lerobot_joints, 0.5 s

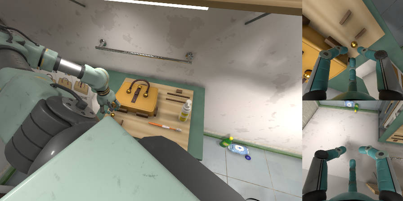R joints 75 65 -43 130 116 -115 6, 478 -299 425, 60 13 -79, -4 99 13, 38, tips 0 -27 147, 23 13 146, -23 13 146. L joints 29 95 -74 120 82 -58 61, 229 492 72, 0 0 -100, -98 -19 0, 28, tips 0 22 147, 19 -11 146, -19 -11 146. Torso joints 418. Base. Head 42 53. Camera 78 50 695, 44 40 -80, 67 -74 0
{"right_j1.pos": 75.0, "right_j2.pos": 64.8, "right_j3.pos": -43.2, "right_j4.pos": 129.9, "right_j5.pos": 115.6, "right_j6.pos": -115.4, "right_j7.pos": 6.3, "right_grip.pos": 26, "right_thumb_x.pos": 0.0, "right_thumb_y.pos": -27.3, "right_thumb_z.pos": 146.5, "right_index_x.pos": 22.8, "right_index_y.pos": 13.1, "right_index_z.pos": 146.4, "right_middle_x.pos": -23.2, "right_middle_y.pos": 13.3, "right_middle_z.pos": 146.4, "left_j1.pos": 28.5, "left_j2.pos": 95.2, "left_j3.pos": -74.3, "left_j4.pos": 120.3, "left_j5.pos": 82.5, "left_j6.pos": -57.5, "left_j7.pos": 60.9, "left_grip.pos": 20, "left_thumb_x.pos": 0.0, "left_thumb_y.pos": 22.2, "left_thumb_z.pos": 146.8, "left_index_x.pos": 19.4, "left_index_y.pos": -11.1, "left_index_z.pos": 146.2, "left_middle_x.pos": -19.1, "left_middle_y.pos": -11.0, "left_middle_z.pos": 146.3, "t1.pos": 418.0, "forward.pos": 0.0, "left.pos": 0.0, "turn_left.pos": 0.0, "pan.pos": 42.2, "tilt.pos": 53.0}

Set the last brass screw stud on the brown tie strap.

{"right_j1.pos": 75.0, "right_j2.pos": 64.8, "right_j3.pos": -43.2, "right_j4.pos": 129.9, "right_j5.pos": 115.6, "right_j6.pos": -115.4, "right_j7.pos": 6.3, "right_grip.pos": 27, "right_thumb_x.pos": 0.0, "right_thumb_y.pos": -27.6, "right_thumb_z.pos": 146.8, "right_index_x.pos": 23.1, "right_index_y.pos": 13.2, "right_index_z.pos": 146.5, "right_middle_x.pos": -22.5, "right_middle_y.pos": 14.0, "right_middle_z.pos": 146.7, "left_j1.pos": 27.6, "left_j2.pos": 94.5, "left_j3.pos": -75.4, "left_j4.pos": 119.6, "left_j5.pos": 80.4, "left_j6.pos": -55.6, "left_j7.pos": 64.7, "left_grip.pos": 20, "left_thumb_x.pos": 0.0, "left_thumb_y.pos": 22.3, "left_thumb_z.pos": 146.8, "left_index_x.pos": 19.5, "left_index_y.pos": -11.1, "left_index_z.pos": 146.2, "left_middle_x.pos": -18.4, "left_middle_y.pos": -11.1, "left_middle_z.pos": 146.3, "t1.pos": 418.0, "forward.pos": -0.1, "left.pos": 0.0, "turn_left.pos": 0.0, "pan.pos": 42.0, "tilt.pos": 53.0}
